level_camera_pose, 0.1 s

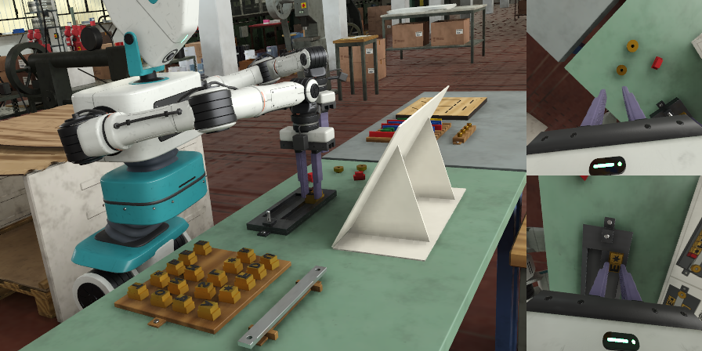R 73 471 1332, 0 100 0, 85 0 -52, 24. L 125 423 1597, 0 100 1, 43 1 -90, 38. Camera 496, -3 30 95, 99 10 0
R518618583500600500585500448024 L531606649500600501543501410038

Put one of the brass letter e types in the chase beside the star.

R518618583500600500585500448039
